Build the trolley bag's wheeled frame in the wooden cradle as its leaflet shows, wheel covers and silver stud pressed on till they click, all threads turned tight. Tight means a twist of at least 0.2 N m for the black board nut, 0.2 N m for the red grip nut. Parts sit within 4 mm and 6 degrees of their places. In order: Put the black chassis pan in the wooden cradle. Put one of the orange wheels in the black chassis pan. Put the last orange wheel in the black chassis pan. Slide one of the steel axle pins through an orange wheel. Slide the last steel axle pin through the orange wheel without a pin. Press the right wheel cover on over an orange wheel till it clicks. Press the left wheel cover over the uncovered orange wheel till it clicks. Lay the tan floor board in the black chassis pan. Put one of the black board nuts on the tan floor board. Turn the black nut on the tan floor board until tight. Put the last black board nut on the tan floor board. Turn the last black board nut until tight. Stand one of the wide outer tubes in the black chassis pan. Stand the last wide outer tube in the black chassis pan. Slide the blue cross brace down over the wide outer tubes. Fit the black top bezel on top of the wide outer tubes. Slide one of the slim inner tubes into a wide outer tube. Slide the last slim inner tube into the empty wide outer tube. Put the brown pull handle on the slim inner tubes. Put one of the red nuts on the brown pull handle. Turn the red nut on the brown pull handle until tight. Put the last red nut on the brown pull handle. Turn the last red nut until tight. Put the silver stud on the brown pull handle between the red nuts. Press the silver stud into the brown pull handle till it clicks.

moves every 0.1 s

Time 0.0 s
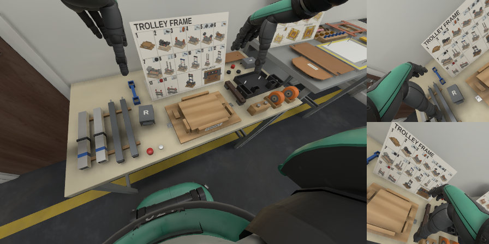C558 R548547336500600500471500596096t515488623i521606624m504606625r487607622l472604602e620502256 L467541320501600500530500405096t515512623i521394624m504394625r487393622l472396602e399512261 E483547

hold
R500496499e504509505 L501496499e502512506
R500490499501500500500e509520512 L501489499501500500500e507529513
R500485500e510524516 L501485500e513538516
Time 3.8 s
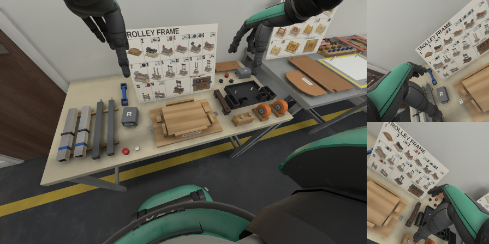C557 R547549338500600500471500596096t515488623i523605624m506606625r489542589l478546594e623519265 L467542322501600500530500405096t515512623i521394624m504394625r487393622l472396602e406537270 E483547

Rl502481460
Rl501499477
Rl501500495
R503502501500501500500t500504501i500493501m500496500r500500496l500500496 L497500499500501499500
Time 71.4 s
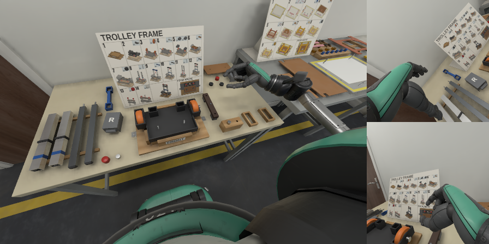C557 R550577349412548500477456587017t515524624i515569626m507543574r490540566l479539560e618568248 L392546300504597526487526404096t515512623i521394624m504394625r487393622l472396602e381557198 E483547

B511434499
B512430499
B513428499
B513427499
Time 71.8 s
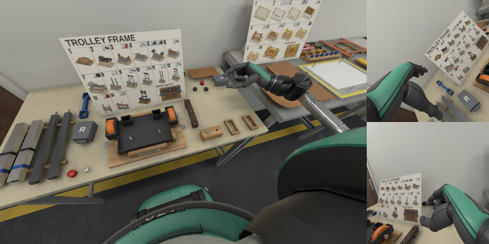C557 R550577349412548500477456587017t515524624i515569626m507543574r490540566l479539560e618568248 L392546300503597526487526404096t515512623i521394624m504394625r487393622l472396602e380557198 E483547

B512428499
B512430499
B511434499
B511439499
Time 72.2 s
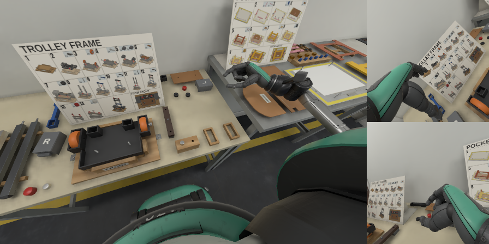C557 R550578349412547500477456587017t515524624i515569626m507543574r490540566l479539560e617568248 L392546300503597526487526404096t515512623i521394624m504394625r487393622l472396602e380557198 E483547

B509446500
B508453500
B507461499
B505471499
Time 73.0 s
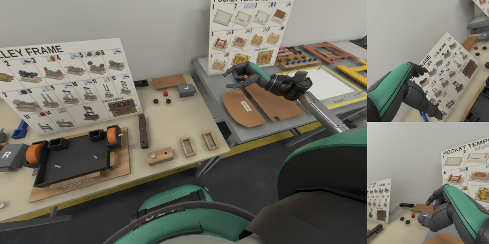C557 R550578349412547500477457587017t515524624i515569626m507543574r490540566l479539560e617568248 L392546300503597526487526404096t515512623i521394624m504394625r487393622l472396602e380556198 E483547

hold
hold
hold
hold
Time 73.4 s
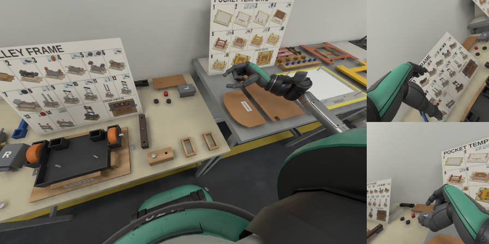C557 R550578349412548500477457587017t515524624i515569626m507543574r490540566l479539560e618568248 L392546300503597526487526404096t515512623i521394624m504394625r487393622l472396602e380557198 E483547

hold
hold
Li499500500m500505500r500501500
Li497500500m500529496r500518501l500506503
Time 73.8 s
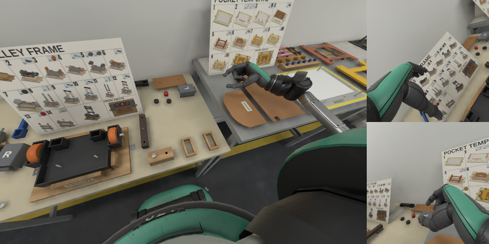C557 R550577349412548500477456587017t515524624i515569626m507543574r490540566l479539560e618568248 L392546300503597526487526404096t515512623i521394624m504395625r487393622l472396602e381557198 E483547

Li496500500m501553477r501548490l503533506
Li496500500m502551460r502562461l507559489
Li497500500m502529456r502542450l507555460
Lr501515463l502527456
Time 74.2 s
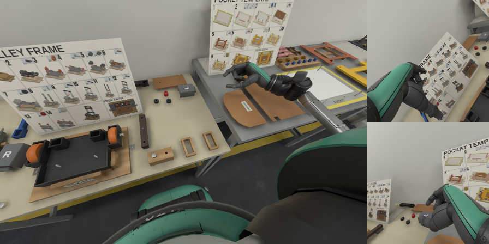C557 R550577349412548500477456587017t515524624i515569626m507543574r490540566l479539560e618568248 L392546300503597526487526404072t515512623i516395624m506455586r489459585l478457590e381557198 E483547

Lm500501490r501501482l501504471
Lm500501497
L501500500t500498501i500502501r500500496l501500496
L505503498502505501500t500493501i500507501r500500498
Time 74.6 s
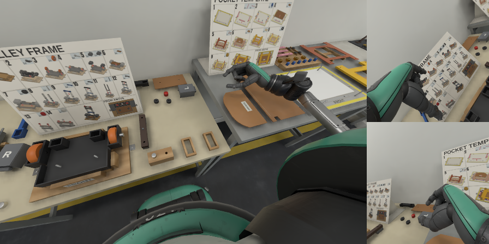C557 R550577349412548500477456587017t515524624i515569626m507543574r490540566l479539560e618568248 L392546300503597526487526404070t515512623i515396624m506456574r490460567l479461561e381557198 E483547

L511507497503510502500t500488501i500512501l500500499
L516510495505515502500t500487501i500513500
L519512494506518503500i500511500
L521513494506520503500i500512500
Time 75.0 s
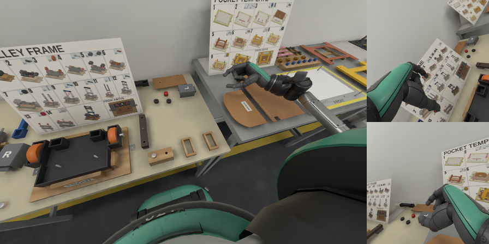C557 R550577349412548500477456587017t515524624i515569626m507543574r490540566l479539560e618568248 L397550299505595531469531410047t515497626i515412625m506457574r490460566l479461560e384564198 E483547

L522513494506520503500t500497498i500512500
L521513494506520503500t500491499i500512500
L521514494506519503500t500489500i500511500
L521514494506519503500t500488500i500505500
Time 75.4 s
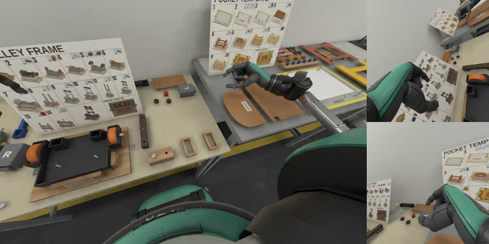C557 R550577349412548500477456587017t515524624i515569626m507543574r490540566l479539560e618568248 L406555297510593537444536425032t515489624i515427626m506457574r490460566l478461560e388572198 E483547

L521513494506520503500t500489500i500504500
L521513494506520503500t500490500
L521514495506520503500t500495499i500510498r500500499l500500499
L521514495506520502500t500501500i499500500r500500499l501500500
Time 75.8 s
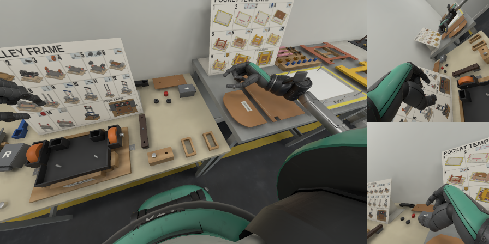C557 R550577349412548500477456587017t515524624i515569626m507543574r490540566l479539560e618568248 L415561294516590541425538447017t515477624i516433625m506457574r490460566l478461560e392577199 E483547

L520513495506520502500t500499500i500501500
L520513494506520503500i500496501r500500501
L520513494506519503500i500498500
L521513494506519503500
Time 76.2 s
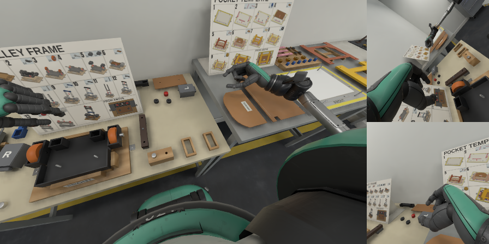C557 R550577349412548500477456587017t515524624i515569626m507543574r490540566l479539560e618568248 L423566292524587543412538473017t515476624i515432625m506457574r490460566l479461560e394580200 E483547

L521513495506520503500
L521514495506520504500
L520514495506520503500
L520513495506519503500
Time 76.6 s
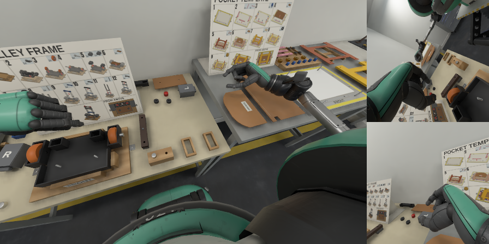C557 R550577349412548500477456587017t515524624i515569626m507543574r490540566l479539560e618568248 L432572290532585542406535501017t515476624i515431625m506457574r490460566l479461560e395582203 E483547

L521513495506520503500
L521513494506520503500
L521513495506520503500
L520513495506519503500
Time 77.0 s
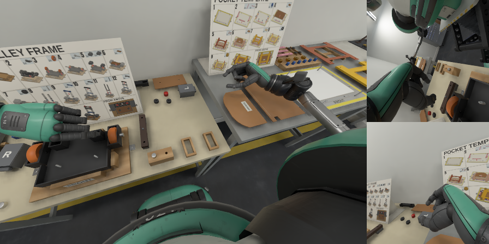C557 R550577349412548500477456587017t515524624i515569626m507543574r490540566l479539560e618568248 L441577288540583540409529530017t515476624i515431625m506457574r490460566l479461560e396583208 E483547

L520513495506519503500
L521514495506519503500
L521513495506520503500
L521513495506520504500e501500517
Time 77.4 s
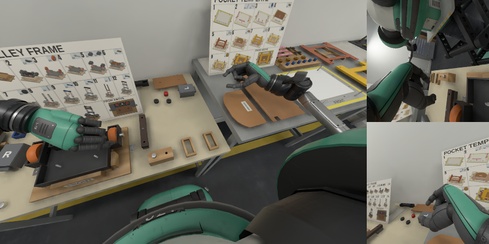C557 R550577349412548500477456587017t515524624i515569626m507543574r490540566l479539560e618568248 L450583286546581535420522555017t515476624i515431625m506457574r490460566l479461560e398584214 E483547

L521513495506520504500e495494516
L521513496506519503500e494491516
L520513496506519503500e494490517
L520513495506519503500e497492519
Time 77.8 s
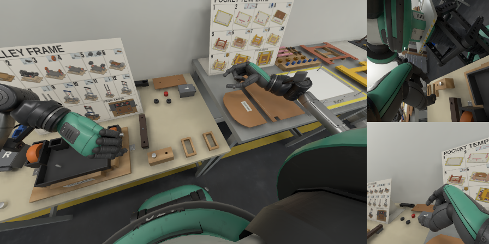C557 R550577349412548500477456587017t515524624i515569626m507543574r490540566l479539560e618568248 L458588285551581529437513577017t515476624i515431625m506457574r490460566l479461560e396582221 E483547

L520513495506520503500e497492520
L521512495506520503500e500494521
L520512496506519503500e500493522
L517510496505515502500e503496518
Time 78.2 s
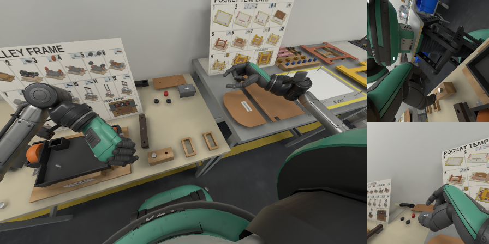C557 R550577349412548500477456587017t515524624i515569626m507543574r490540566l479539560e618568248 L467594282554582521460503592017t515476624i515431625m506457574r490460566l479461560e396579229 E483547

L513508497504512502500e505500514
L507504498
hold
hold
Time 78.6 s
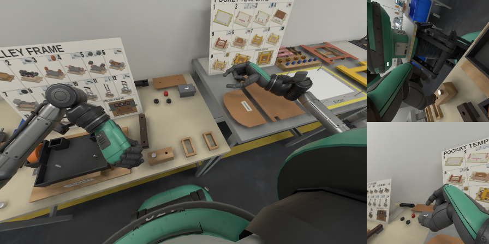C557 R550577349412548500477456587017t515524624i515569626m507543574r490540566l479539560e618568248 L470596282554582518470499595017t515476624i515431625m506457574r490460566l479461560e397579233 E483547

L506508501
L511516503
L514521504
L512519504499500499500
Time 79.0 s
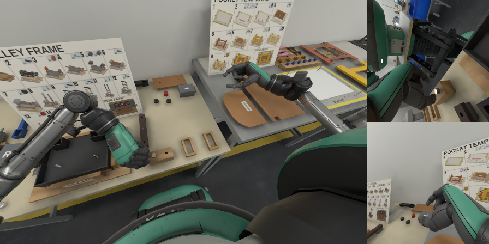C557 R550577349412548500477456587017t515524624i515569626m507543574r490540566l479539560e618568248 L474602283555582518470500595017t515476624i515431625m506457574r490460566l479461560e399581233 E483547

L510516503
L508512503500500500500
L507510502
L507509502
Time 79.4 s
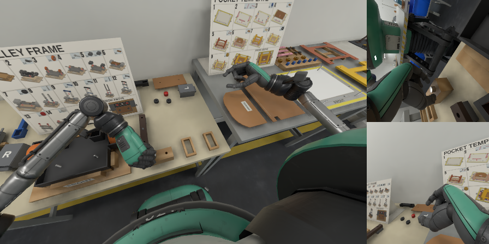C557 R550577349412548500477456587017t515524624i515569626m507543574r490540566l479539560e618568248 L478607284555582517470500595017t515476624i515431625m506457574r490460566l479461560e402583234 E483547

L504507501
hold
hold
Lt500498500i500502500
Lt500492500i500508500
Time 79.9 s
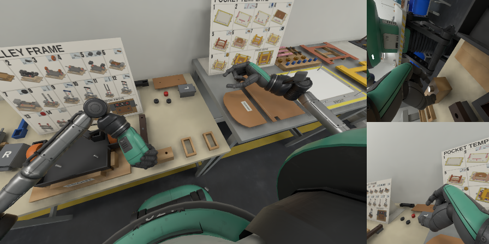C557 R550577349412548500477456587017t515524624i515569626m507543574r490540566l479539560e618568248 L478609284555582517470500595017t515476624i515431625m506457574r490460566l479461560e403584234 E483547

Lt500498500i500503500r500500499
Lt500489497i501511497m500500498r500500498l500500498
Lt502481494i503518494m500500497r500500497l500500497
Lt501483495i502515495m500500497r500500497
Li502516495m500500497r500500497l501500497
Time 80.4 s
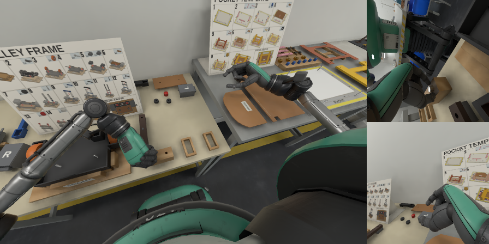C557 R550577349412548500477456587017t515524624i515569626m507543574r490540566l479539560e618568248 L478609284555582517470500595011t515472624i516436625m506457571r490460564l479461557e403584234 E483547

Lt501482495m500500497r500500497
Li503517495m500500497r500500497l501499498
L501499500t502481494i503517494m500500497r500500497l500500498
L501498500i503518494m500500497l500500498
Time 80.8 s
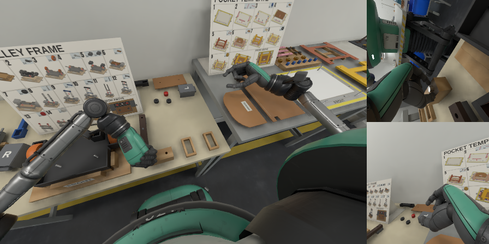C557 R550577349412548500477456587017t515524624i515569626m507543574r490540566l479539560e618568248 L478609284555582517470500595010t515472624i515436625m507456568r490460560l479460554e403584234 E483547

Lt502480494m500500497r500499497l500500498
Lt502477493i503521492m500500497l500499498
Lt502475491i504524490m500499498
L500498500t503472490i505526489m500499498r499499499l500499499
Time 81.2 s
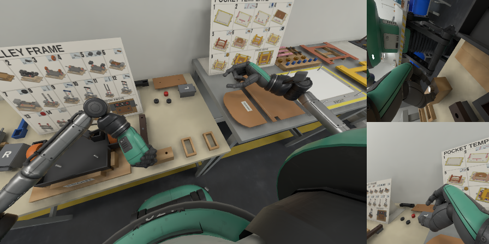C557 R550577349412548500477456587017t515524624i515569626m507543574r490540566l479539560e618568248 L478609284555582517470500595010t515472624i515436625m507456564r490459557l479459552e403584235 E483547

L500493500t503471489i505527489l500499499
L500488500m500499499r500499499
L500485499t502475490i504521491r500498499
L500485499t502482494i503515494
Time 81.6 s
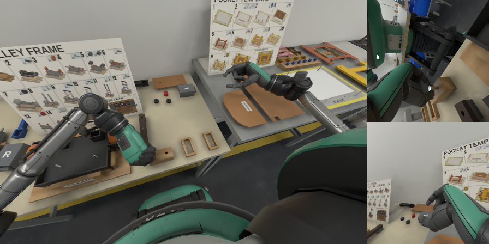C557 R550577349412548500477456587017t515524624i515569626m507543574r490540566l479539560e618568248 L478604284555582517470500595003t515466623i516442624m507455562r490457556l478459551e402583235 E483547

L500485500t501490497i502508497l500499500
L500486500i501509497
L499485500
L499483500t501491497
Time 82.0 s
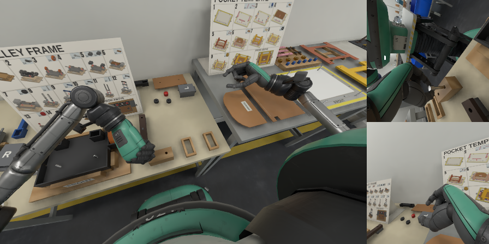C557 R550577349412548500477456587017t515524624i515569626m507543574r490540566l479539560e618568248 L478598284555582517470500595004t515467623i516441624m507455562r490457556l478458551e402582237 E483547

L500480500
L500480500e495490509
L500487500e494490506
hold
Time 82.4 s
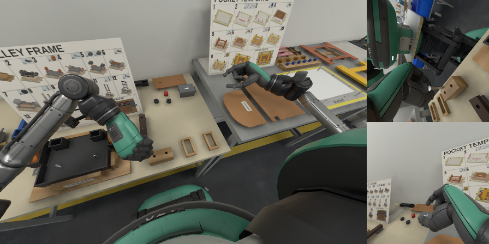C557 R550577349412548500477456587017t515524624i515569626m507543574r490540566l479539560e618568248 L478592284555582517470500595004t515467623i516441624m507455562r490457556l478458551e401579240 E483547

L500499499
hold
hold
E507500
E528499
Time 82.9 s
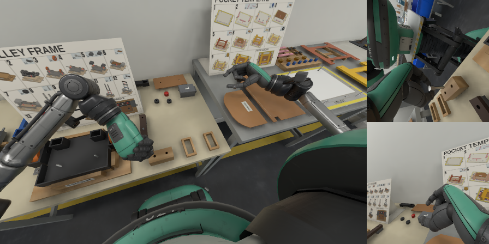C557 R551577349412548501478456587017t515524624i515569626m507543574r490540566l479539560e618568247 L479592284555582517471500596004t515467623i516441624m507455562r490457556l478458551e401579241 E483547

E560497
E595495
E625494
E645493
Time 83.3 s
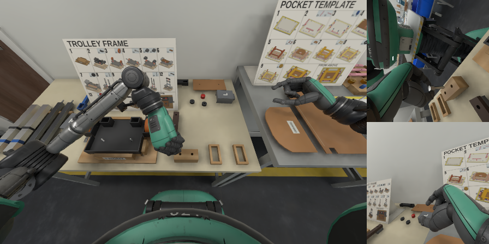C556 R591578322418548533511456589017t515524624i515569626m507543574r490540566l479539560e616568203 L500592288557582496507500600004t515467623i516441624m507455562r490457556l478458551e412579276 E505546

E653493
E647493
E628494
E597495
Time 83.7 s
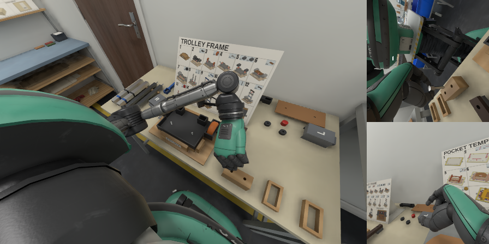C552 R627579257450548572558456569017t515524624i515569626m507543574r490540566l479539559e583569144 L532593278546582465561500579004t515467623i516441624m507455562r490457556l478458551e452580317 E538545

E560497
hold
hold
hold
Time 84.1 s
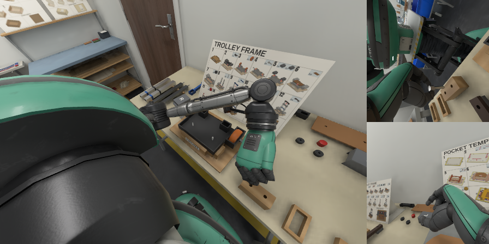C551 R630580238461548579568456559017t515524624i515569626m507543574r490540566l479539560e569570132 L539594273540582458572500569004t515467623i516441624m507455562r490457556l478458551e465581323 E547544

hold
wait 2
L496495506498496502500
L492490514495491504500
L487485521493487506500
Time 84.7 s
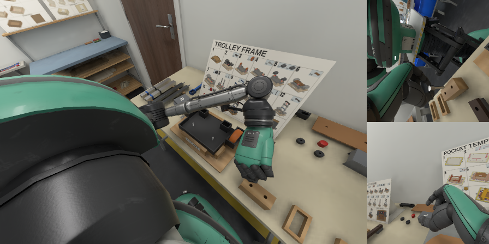C551 R630580238462548579568457559017t515524624i515569626m507543574r490540566l479539560e569570132 L538592275540581458568504573004t515467623i516441624m507455562r490457556l478458551e462580324 E547544

L485483523491485508500
L484482524490483508500
L484482525490483508500t501488497i502513495
L484482525491483508500t502486496i503516494
